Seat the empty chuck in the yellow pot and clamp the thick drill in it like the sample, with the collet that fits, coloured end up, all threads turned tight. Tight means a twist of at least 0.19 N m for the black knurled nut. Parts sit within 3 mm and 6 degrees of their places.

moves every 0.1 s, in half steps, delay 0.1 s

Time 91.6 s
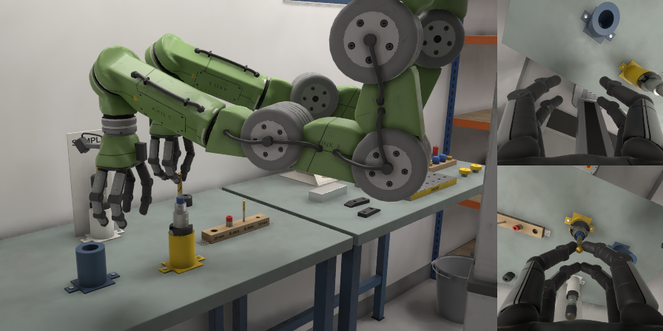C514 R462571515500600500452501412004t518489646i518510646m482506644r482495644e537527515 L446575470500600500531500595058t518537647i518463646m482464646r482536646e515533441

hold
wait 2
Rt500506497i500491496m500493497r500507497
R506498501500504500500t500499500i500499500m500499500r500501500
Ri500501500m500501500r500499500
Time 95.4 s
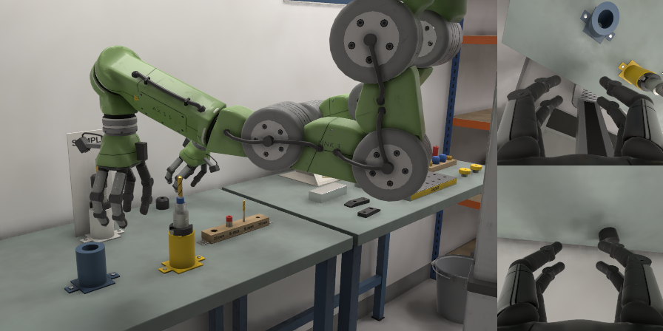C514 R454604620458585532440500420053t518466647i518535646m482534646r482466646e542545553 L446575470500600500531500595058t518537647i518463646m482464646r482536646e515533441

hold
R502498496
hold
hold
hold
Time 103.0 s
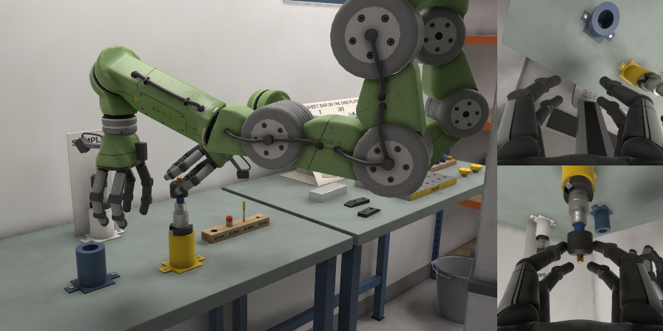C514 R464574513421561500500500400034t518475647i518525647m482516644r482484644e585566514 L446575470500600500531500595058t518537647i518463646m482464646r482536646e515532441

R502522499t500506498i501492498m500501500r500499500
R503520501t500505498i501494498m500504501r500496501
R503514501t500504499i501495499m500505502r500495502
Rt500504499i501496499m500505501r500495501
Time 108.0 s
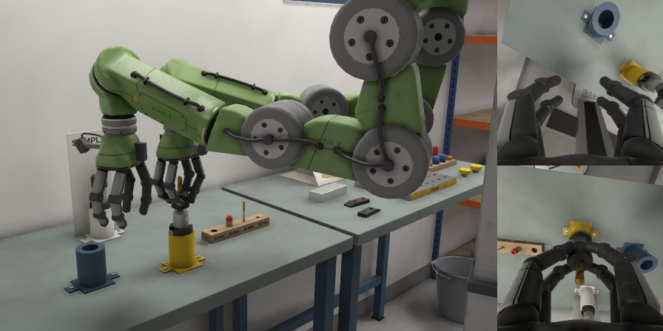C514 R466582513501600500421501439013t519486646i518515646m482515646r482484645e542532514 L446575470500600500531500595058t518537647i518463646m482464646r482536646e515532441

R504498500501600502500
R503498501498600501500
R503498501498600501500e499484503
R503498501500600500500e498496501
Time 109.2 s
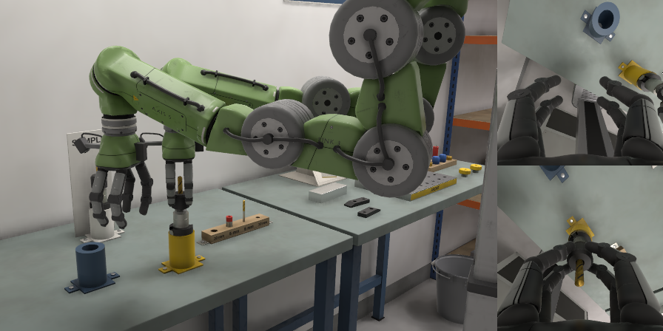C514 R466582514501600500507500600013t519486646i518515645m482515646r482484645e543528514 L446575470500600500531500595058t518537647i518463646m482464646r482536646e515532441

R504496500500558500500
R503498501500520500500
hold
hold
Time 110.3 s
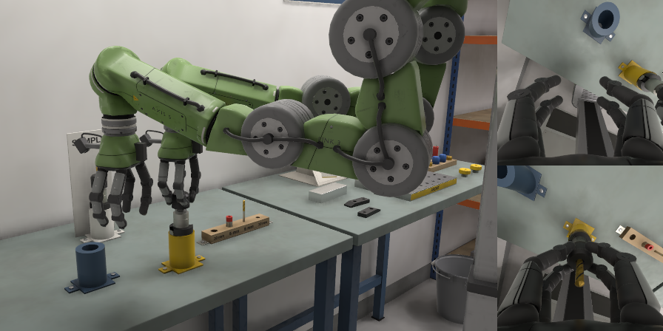C514 R466582513501600500531500595015t519485646i518516646m482516646r482483646e543528514 L446575470500600500531500595058t518537647i518463646m482464646r482536646e515532441

R504494500501496502500t500499500i500501500m500501500r500499500
R504496500500496500500t500499499i500501499m500501499r500499499
R503496501498488501500t500498499i500502499m500502499r500498499
R503496501500452500500t499493500i500507500m500507500r500493500
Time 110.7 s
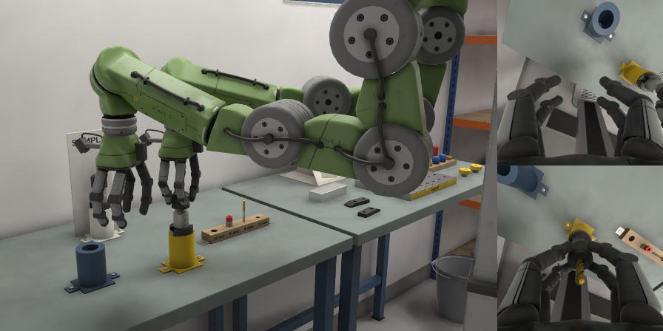C514 R466581513500600500526500597020t519482646i518519646m482518646r482481646e543528514 L446575470500600500531500595058t518537647i518463646m482464646r482536646e515532441

R503496501500414500500t499491501i500508500m500508500r500492501
R503498501500398500500t499492501i500506501r500495501
R503500501500394500500t500497500i500502500m500503500
R503500501500394500500
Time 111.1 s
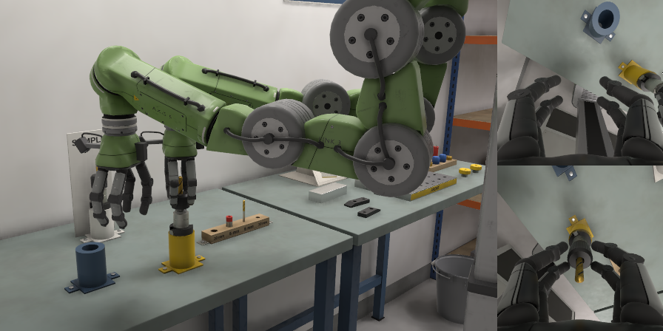C514 R466581513500600500455500589036t518474646i518525646m482526646r482475646e543531514 L446575470500600500531500595058t518537647i518463646m482464646r482536646e515532441

R504498500500394500500t500501500m500499500
R504498500500394500500
R503498501500394500500
R503498501500396500500
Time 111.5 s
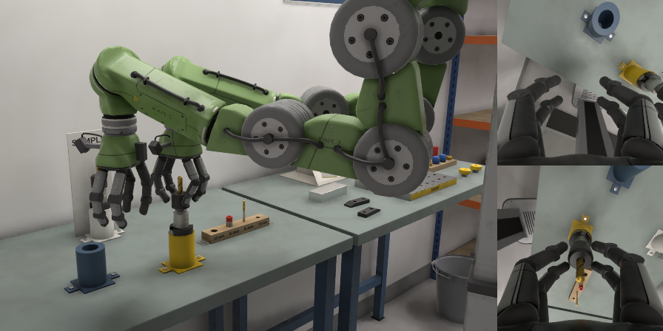C514 R466581513500600500404500529034t518475646i518525646m482525646r482475646e542534514 L446575470500600500531500595058t518537647i518463646m482464646r482536646e515532441

R503498501500396500500
R503498501500394500500
R503500501500394500500
R503500501500394500500
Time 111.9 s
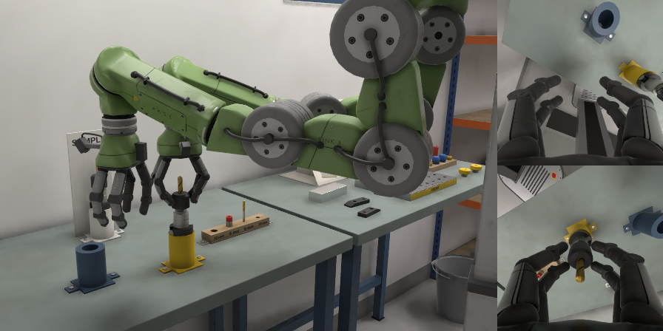C514 R466581513500600500419500442034t518475646i518525646m482525646r482475646e541537514 L446575470500600500531500595058t518537647i518463646m482464646r482536646e515532441

R503498501500394500500
R503498501500394500500
R503498501500396500500e496504500
R503498501500396500500e497498502
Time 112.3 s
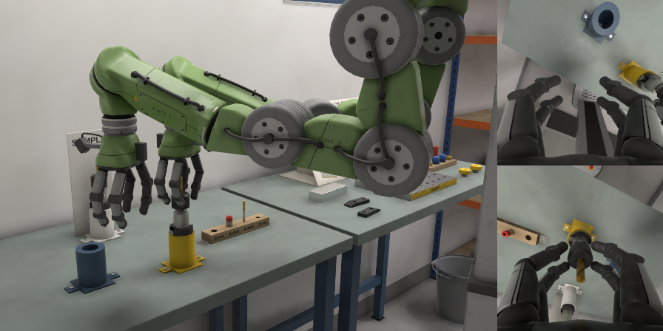C514 R466581513500600500476500403034t518475646i518525646m482525646r482475646e541540514 L446575470500600500531500595058t518537647i518463646m482464646r482536646e515532441

R504498500500394500500e500498500
R504500500501394502500
R503498501501396502500
R503498501500394500500
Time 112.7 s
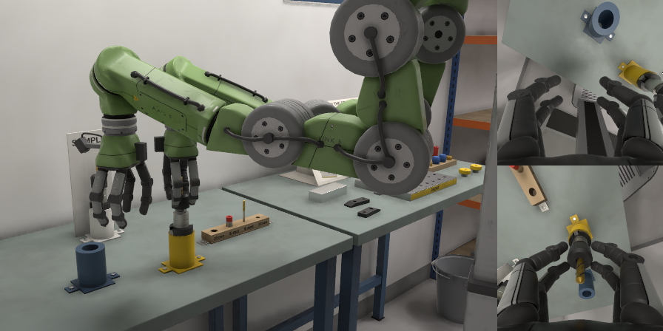C514 R466581513500600500554500416034t518475646i518525646m482525646r482475646e541541514 L446575470500600500531500595058t518537647i518463646m482464646r482536646e515532441

R502498499500394500500
R503500501500394500500
R503498501500394500500
R503498501500394500500
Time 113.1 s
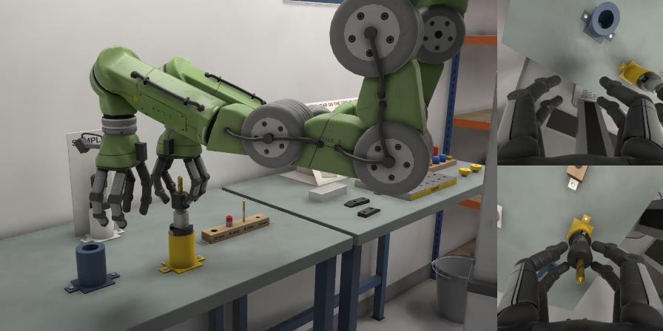C514 R466581513500600500598500481034t518475646i518525646m482525646r482475646e539544514 L446575470500600500531500595058t518537647i518463646m482464646r482536646e515532441

R504498500501396502500
R503498501501396502500
R503498501500402500500
R503498501500440500500
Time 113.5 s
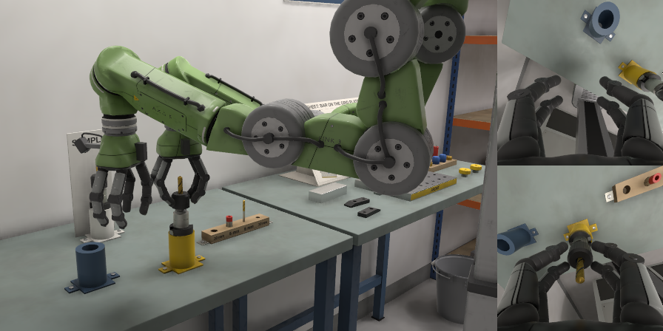C514 R466581513500600500583500556034t518475646i518525646m482525646r482475646e538546514 L446575470500600500531500595058t518537647i518463646m482464646r482536646e515532441

R503498501500480500500
hold
hold
R504498500500502500500t500502500i500498500m500498500r500503500
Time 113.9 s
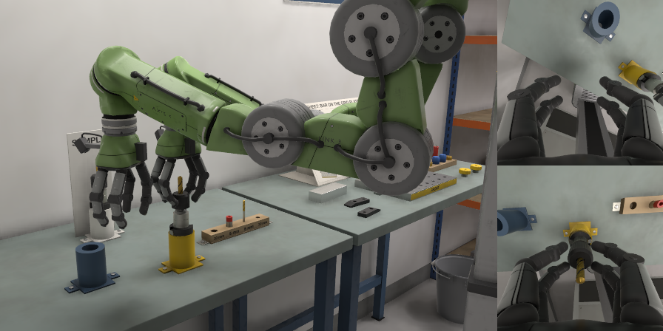C514 R466581513500600500577500564034t518475646i518525646m482525646r482475646e538546514 L446575470500600500531500595058t518537647i518463646m482464646r482536646e515532441

R504500500500504500500t500508500i500493500m500493500r500508500
R503500501500506500500t500504500i500498500m500498500r500502500e501494502 Le497502502
Rt500506498i500491497m500491497r500510497e504492502
R504498502498504501500t500501500i500499500m500499500r500502500
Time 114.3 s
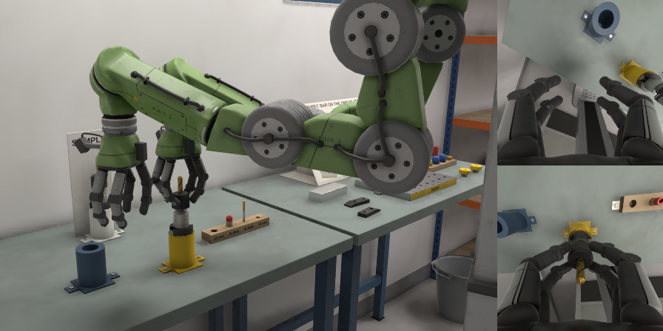C514 R466581513500600500579500561024t518480646i518520646m482520646r482480646e539545514 L446575470500600500531500595058t518537647i518463646m482464646r482536646e515532441

R506500501500512500500t500504501i500497501m500497501r500504501
R504500500500548500500t500500501i500500501m500500501r500501501
R503500501500586500500t500509496i500487495m500487495r500514494
R503500501500604500500t500516492i500477489m500477489r500523488
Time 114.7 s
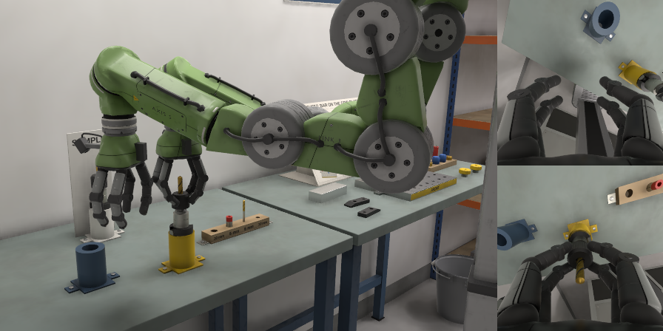C514 R466581513500600500596500529020t518482646i518518646m482518646r482483646e539544514 L446575470500600500531500595058t518537647i518463646m482464646r482536646e515532441

R503500501500606500500t500520490i500471486m500471486r500529485
R504498500501604502500i500473487m500474487r500526487
R504498500501604502500m500475488
R503498501500606500500
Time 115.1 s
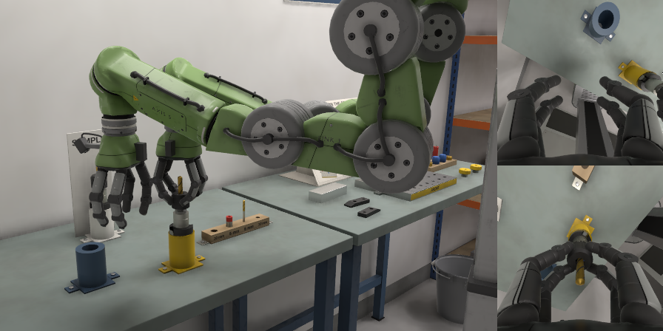C514 R466582513500600500587501451016t519484645i518516645m482515644r482485645e541540514 L446575470500600500531500595058t518537647i518463646m482464646r482536646e515532441

R503498501500606500500
R504498500500606500500
R504498500498606501500
R504498500498606501500
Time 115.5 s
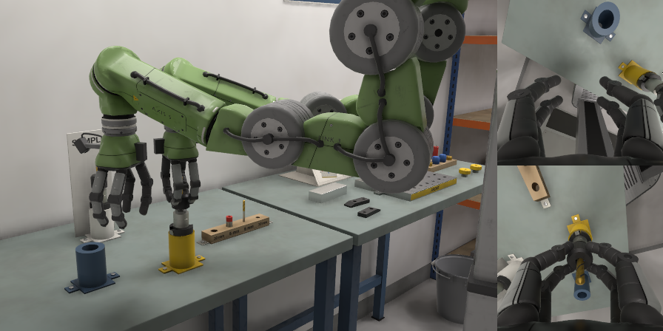C514 R466582513500600500524500403016t519484645i518516645m482515644r482485645e542535514 L446575470500600500531500595058t518537647i518463646m482464646r482536646e515532441

R504498500500604500500
R504498500500606500500
R504498500500606500500
R504498500500606500500
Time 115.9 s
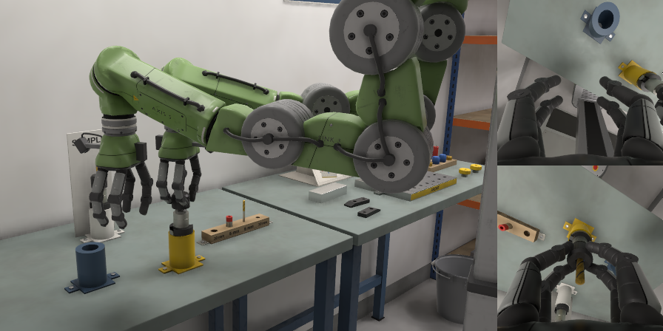C514 R466582513500600501447500415016t519484645i518516645m482515644r482485645e543530514 L446575470500600500531500595058t518537647i518463646m482464646r482536646e515532441

R504498500500606500500
R504498500500606500500e497494502
R504498500500606500500
R504498500498606501500e497502502 Le497498502
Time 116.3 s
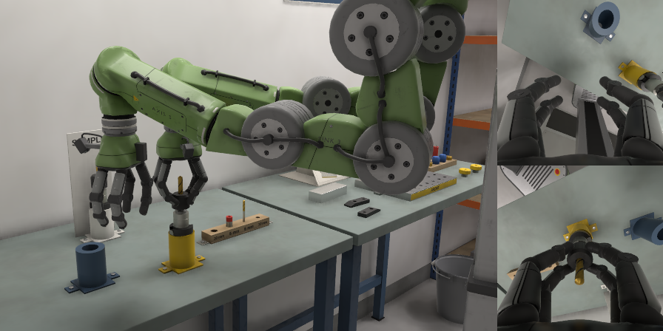C514 R466582514500600501402501481016t519484645i518516645m482515644r482485645e543528514 L446575470500600500531500595058t518537647i518463646m482464646r482536646e515532441

R504500500498604501500
R504500500500604500500
R503498498500606500500i501474487m501476489r501526487
R503498498500606500500
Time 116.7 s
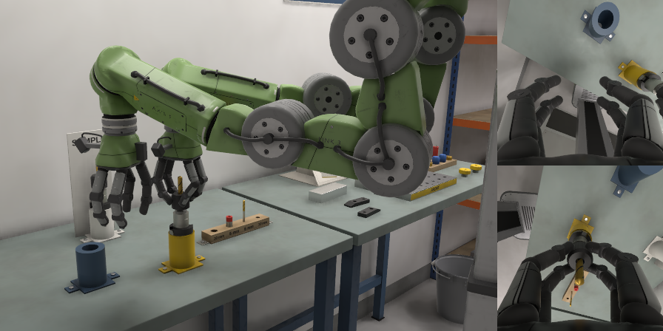C514 R466582514500600500418500558016t519484645i518516645m482515644r482485645e544525514 L446575470500600500531500595058t518537647i518463646m482464646r482536646e515532441

R503500498500606500500
R503500498500606500500
R503500498500604500500
R502500499500606500500
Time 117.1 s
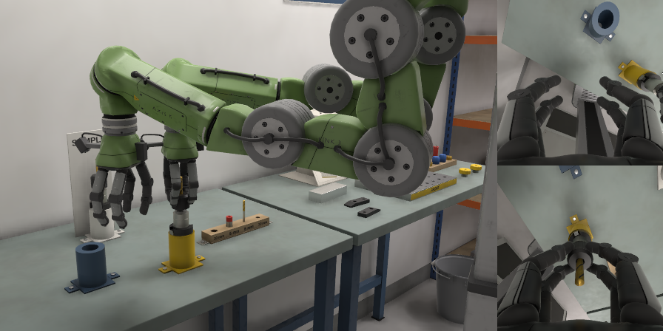C514 R466582514500600500485500599016t519484645i518516645m482515645r482486645e544522514 L446575470500600500531500595058t518537647i518463646m482464646r482536646e515532441

R503500501500600500500
R503500501498560501500
R503500501500520500500
R503500501500504500500
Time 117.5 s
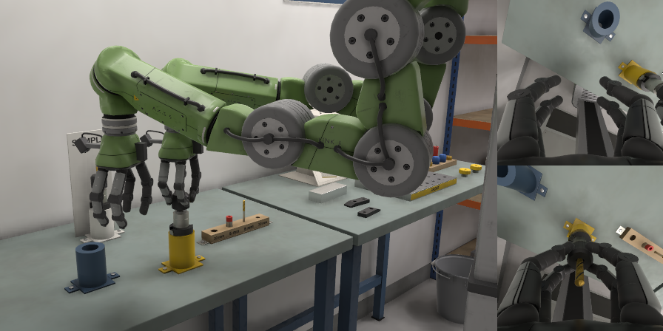C514 R466582513500600500532500595016t519484645i518516645m482515645r482486645e544522514 L446575470500600500531500595058t518537647i518463646m482464646r482536646e515532441

Rt499516493i501477490m501480492r501522490
Rt499509497i501486495m501488496r501513495
R502498499500498500500t500503499i500495499m500496499r500505499e497506499
R503498501500496500500t500499500i500501500m500500499r500499500e497512499 Le497500502
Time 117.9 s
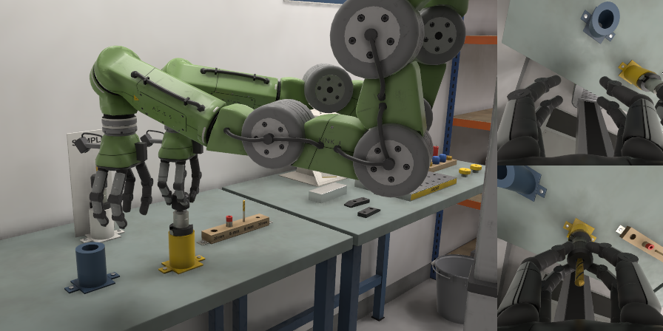C514 R466582513500600500532500595017t519483645i518517645m482516645r482485645e544522514 L446575470500600500531500595058t518537647i518463646m482464646r482536646e515532441

R503498501500494500500m500501500e498514501 Le498496501
Rt500499499i500501499r500499499e498510501
R502498499500496500500t500498500i500501500m500502500r500499500
R503498501500488500500t500496500i500503500m500503500r500497500e496514500 Le498498501
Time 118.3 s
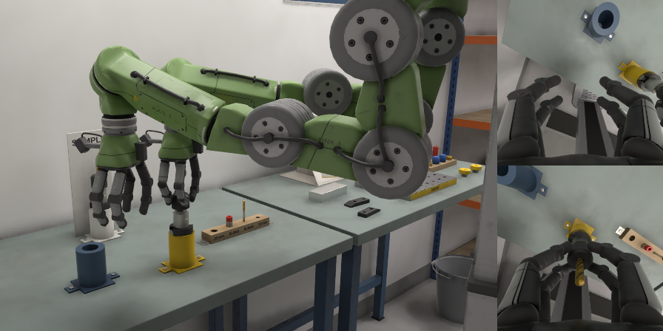C514 R466582513501600500527500596022t519481645i518519645m482518645r482482645e543524514 L446575470500600500531500595058t518537647i518463646m482464646r482536646e515532441

R503496501498452501500i500503500m500503500r500497500
R503498501498414501500t500499500
R503498501500398500500t500499500m500502500r500497500
R504498500500394500500t499498501i500502501m500503501r500497501
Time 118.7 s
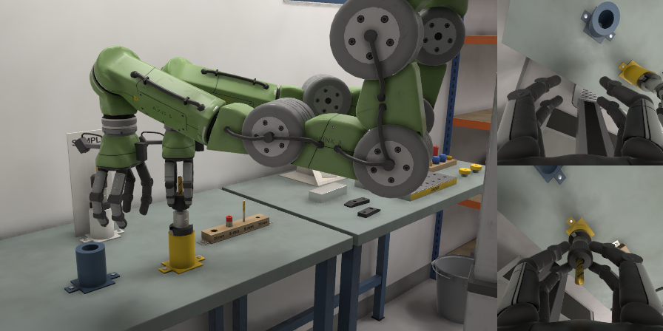C514 R466581513500600500474501597027t519479645i518522645m482521645r482480645e543528514 L446575470500600500531500595058t518537647i518463646m482464646r482536646e515531441

R504498500500394500500i500502501m500503501r500496501
R503498501500394500500t499498501i500503501m500503501
R503500501500394500500t500498501i500502501e493524500 Le497498502
R503500501500396500500
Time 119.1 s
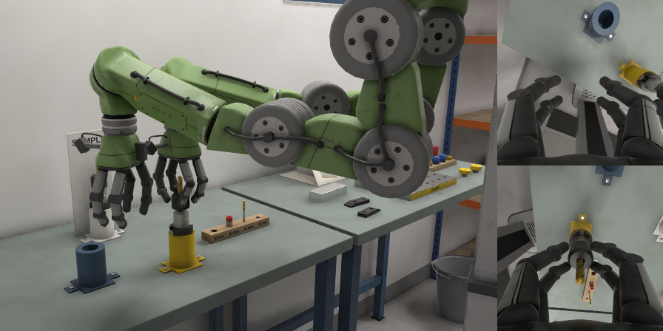C514 R466581513501600500412500547032t518476646i518524646m482524646r482476646e542532514 L446575470500600500531500595058t518537647i518463646m482464646r482536646e515531441

R503500501500396500500m500501500
R503498501500394500500
R503498501500394500500e493522500 Le498500501
R503498501500394500500r500499501
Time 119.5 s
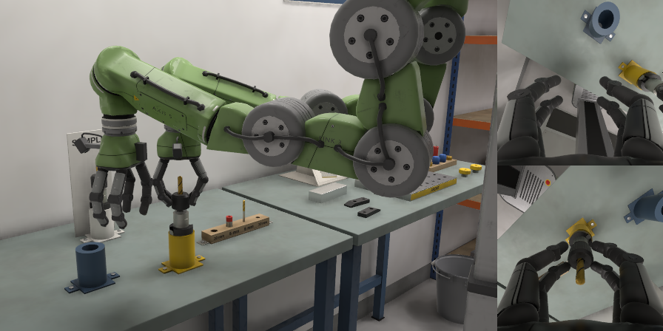C514 R466581513500600500405500469034t519475647i518525647m482525646r482476646e542537514 L446575470500600500531500595058t518537647i518463646m482464646r482536646e516531441

R503498501500394500500
R503498501500394500500
R503498501500394500500
R503498501500396500500
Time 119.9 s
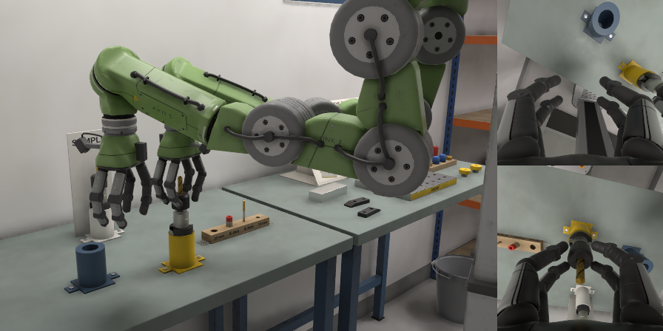C514 R466581513500600500457500410034t519475647i518525647m482525646r482475647e541540514 L446575470500600500531500595058t518537647i518463646m482464646r482536646e516531441

R503498501500394500500e496502500
R503498501500394500500e498494501 Le497510502
R504500500500394500500e500496500
R504500500500396500500
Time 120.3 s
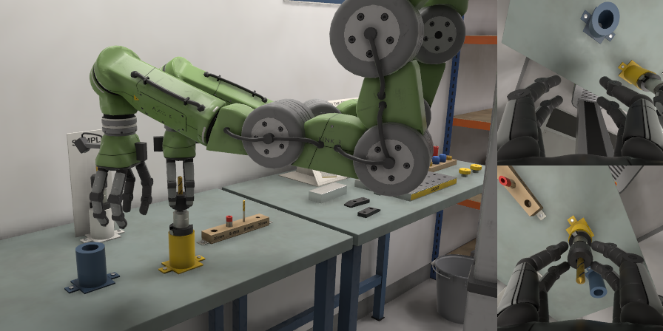C514 R466581513500600500545500411034t519475647i518525647m482525646r482475647e541540514 L446575470500600500531500595058t518537647i518463646m482464646r482536646e515532441

R503498501500396500500e497502502
R503498501500394500500e497498502
R503498501500394500500e498498501
R503500501501394502500e498500501
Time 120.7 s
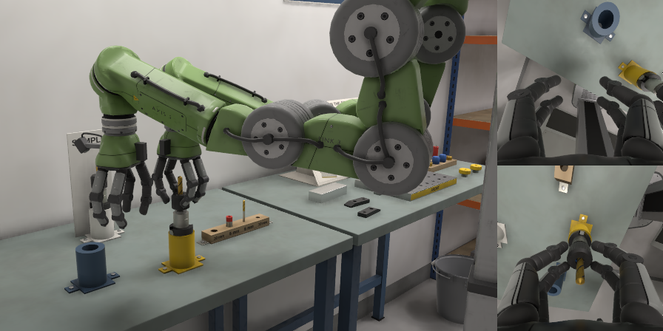C514 R466581513500600500592500462034t519475647i518525647m482525646r482475647e541541514 L446575470500600500531500595058t518537647i518463646m482464646r482536646e515532441

R503498501501394502500e500496500 Le498502501
R504498500500396500500
R504498500500394500500
R503498501498402501500
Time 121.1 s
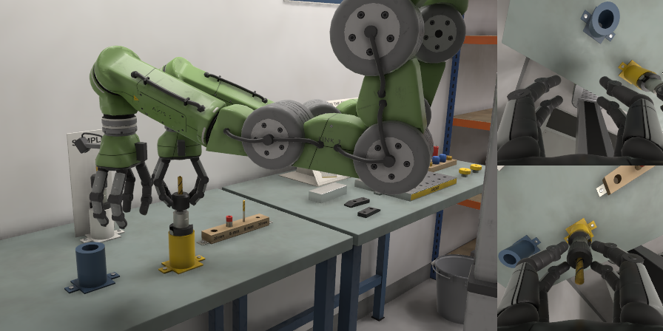C514 R466581513500600500591500541034t519475647i518525647m482525646r482475647e540541514 L446575470500600500531500595058t518537647i518463646m482464646r482536646e515532441

R503498501500440500500
R503500501500480500500
hold
R503498501500500500500
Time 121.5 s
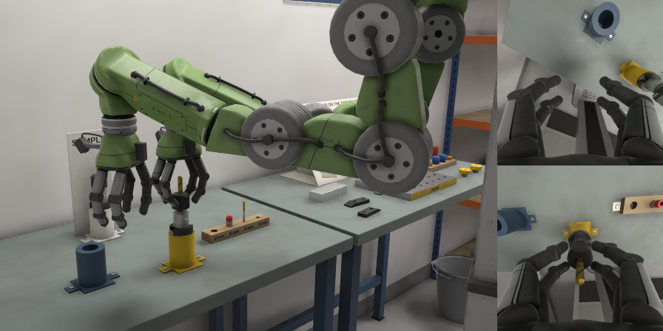C514 R466581513500600500577500564034t519475647i518525647m482525646r482475647e540543514 L446575470500600500531500595058t518537647i518463646m482464646r482536646e515532441

hold
Rt500503500i500497500m500498500r500504500
R503498501500502500500t500506500i500492500m500492500r500509500
R503498501500504500500i500490500m500490500r500506500
R503500501500506500500t500506500i500495500m500496500r500506500
Rt500506500i500499500m500495501r500505500
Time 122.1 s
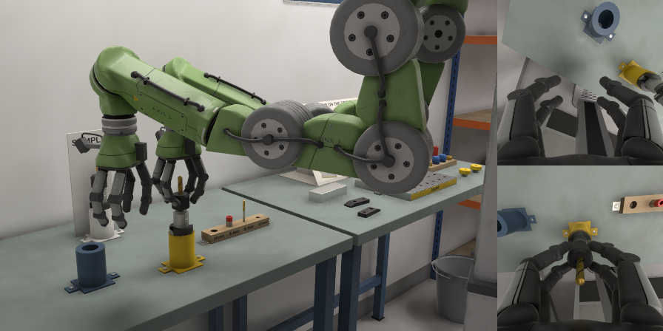C514 R466581513500600500578500562022t519480647i518519647m482518647r482481647e540542514 L446575470500600500531500595058t518537647i518463646m482464646r482536646e515532441

R504500500500504500500t500508497i500488495m500489496r500513495
R504500500500512500500t500516493i500476489m500477490r500524489
R503500501500548500500t500521489i500468483m500469483r500531483
R503500501499586503500m500471485r500529485
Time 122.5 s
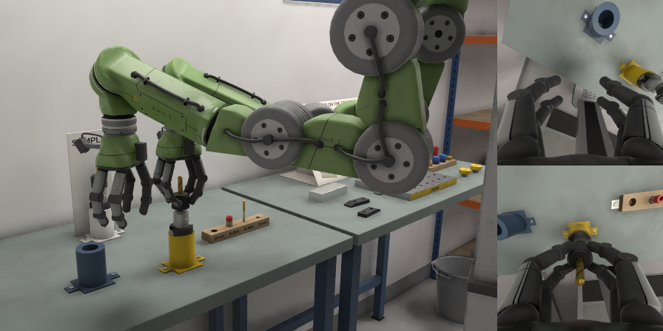C514 R466582513501600500588500547016t519484646i518516646m482515646r482485646e540542514 L446575470500600500531500595058t518537647i518463646m482464646r482536646e515532441

R504498500501602502500t499520490
R503498501500606500500m500472485r500529484
R503498501500606500500
R503498501500606500500
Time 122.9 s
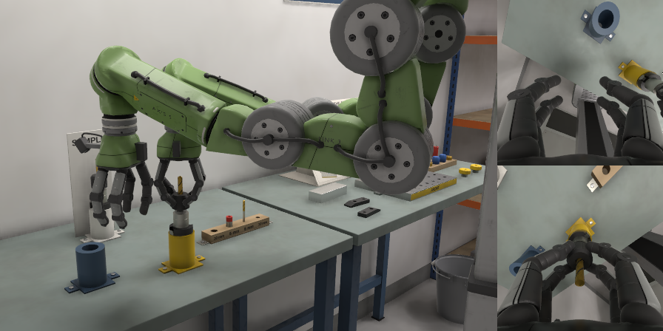C514 R466582513500600500595500470014t520485645i518516645m482514645r482485646e542538514 L446575470500600500531500595058t518537647i518463646m482464646r482536646e515532441

R503498501500606500500
R503498501500606500500
R503498501500606500500
R504498500500606500500
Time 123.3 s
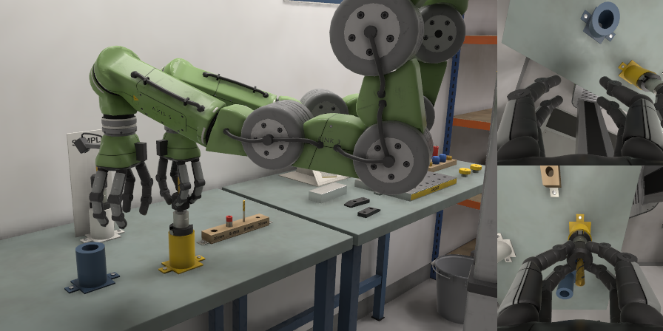C514 R466582513500600500552500415014t520485645i518516645m482514645r482485646e543533514 L446575470500600500531500595058t518537647i518463646m482464646r482536646e515532441

R504498500500606500500
R504498500500604500500e500488500
R504498500500604500500
R504498500500606500500e497490499
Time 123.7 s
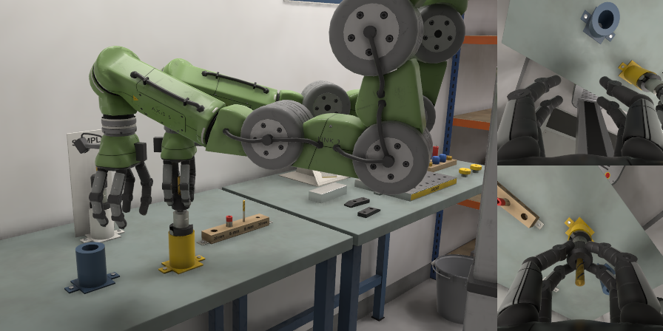C514 R466582513500600500475500403014t520485645i518516645m482514645r482485646e543530514 L446575470500600500531500595058t518537647i518463646m482464646r482536646e515532441

R504498500500606500500
R504498500500606500500e496498500
R504498500500606500500
R504498500499604498500e496498500
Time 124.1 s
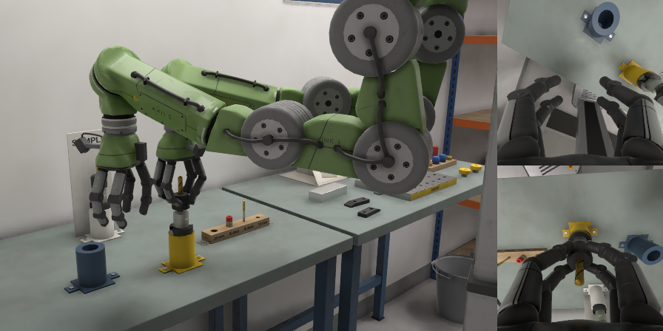C514 R466582514500600501408500462014t520485645i518516645m482514645r482485646e543528514 L446575470500600500531500595058t518537647i518463646m482464646r482536646e515533441

R504498500500604500500e496500500
R504498500500606500500e497502502
R506498499498606501500e497504502 Le497498502
R503498498498606501500e497498502
